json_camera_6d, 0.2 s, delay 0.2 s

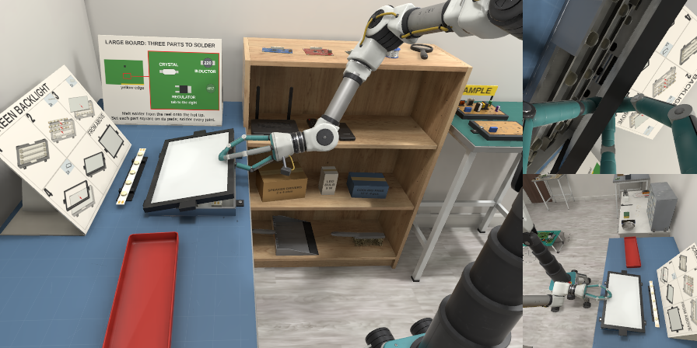R -111 -47 1026, -98 19 6, -19 -80 -57, 0, tips 0 -11 198, 4 0 198, -4 0 198. Base. Camera 618, 5 -82 -56
{"arm": {"position": [-0.111, -0.047, 1.026], "rotation": [0.061, 0.568, -0.821, -0.187, -0.801, -0.568], "gripper": 0.000, "thumb": [0.000, -0.011, 0.198], "index": [0.004, 0.000, 0.198], "middle": [-0.004, 0.000, 0.198]}, "base": [0.000, 0.000, 0.000]}

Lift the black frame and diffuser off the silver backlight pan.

{"arm": {"position": [-0.118, -0.081, 1.002], "rotation": [0.061, 0.568, -0.821, 0.044, -0.823, -0.566], "gripper": 0.023, "thumb": [0.000, 0.006, 0.191], "index": [-0.020, -0.012, 0.186], "middle": [0.020, -0.012, 0.186]}, "base": [0.000, 0.000, 0.000]}
